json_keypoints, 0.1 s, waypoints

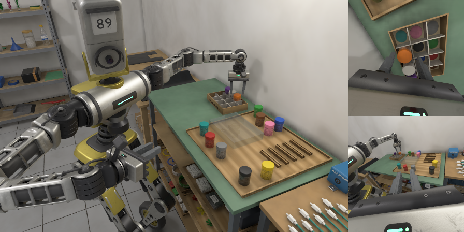R 370 -134 268, 0 98 -17, 100 0 0, 21. L 253 688 92, 0 1 -100, -89 -46 -1, 56. Base. Camera 777 -518 705, -55 66 -51, 79 62 -5
{"right": {"points": [370.1, -251.9, 289.0, 349.9, -133.7, 268.3, 390.8, -133.8, 268.2]}, "left": {"points": [252.6, 687.1, 211.5, 219.2, 670.5, 91.3, 286.5, 705.7, 91.7]}, "base": [0.0, 0.0, 0.000]}

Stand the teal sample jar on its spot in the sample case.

{"right": {"points": [369.7, -253.0, 289.0, 349.5, -134.7, 268.3, 390.4, -134.8, 268.3]}, "left": {"points": [256.8, 636.0, 231.4, 222.7, 612.3, 111.8, 285.1, 663.9, 111.2]}, "base": [0.0, 0.0, -0.001]}
